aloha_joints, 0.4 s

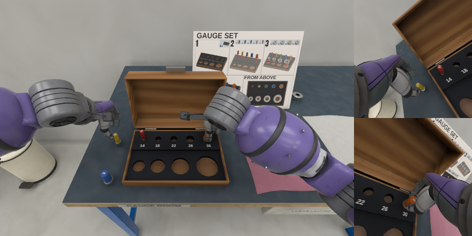R joints 71 31 -53 118 20 -102 67, 509 -105 883, -1 -1 -100, 98 -21 0, 15, tips 15 27 125, 21 59 125, 3 55 126, -12 52 122. L joints 96 62 -78 124 -137 72 -113, 500 201 906, 0 0 -100, -100 0 0, 34, tips 15 -22 124, 22 -71 126, 3 -71 125, -12 -72 122. Torso joints 409. Base. Head 0 46. Camera 175 0 1291, 70 0 -72, 0 -100 0
[1.672, 1.081, -1.369, 2.164, -2.387, 1.261, -1.978, 0.36, 0.015, -0.022, 0.124, 0.022, -0.071, 0.126, 0.003, -0.071, 0.125, -0.012, -0.072, 0.122, 1.246, 0.548, -0.925, 2.055, 0.357, -1.783, 1.173, 0.16, 0.015, 0.027, 0.125, 0.021, 0.059, 0.125, 0.003, 0.055, 0.126, -0.012, 0.052, 0.122, 0.409, 0.000, 0.000, 0.000, 0.001, 0.799]

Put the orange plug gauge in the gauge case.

[1.674, 1.081, -1.368, 2.164, -2.385, 1.262, -1.978, 0.36, 0.015, -0.022, 0.125, 0.021, -0.071, 0.126, 0.004, -0.071, 0.125, -0.012, -0.072, 0.122, 1.241, 0.554, -0.935, 2.049, 0.352, -1.766, 1.179, 0.00, 0.016, 0.048, 0.119, 0.020, 0.045, 0.119, 0.004, 0.048, 0.123, -0.012, 0.052, 0.122, 0.409, 0.000, 0.000, 0.000, 0.001, 0.797]
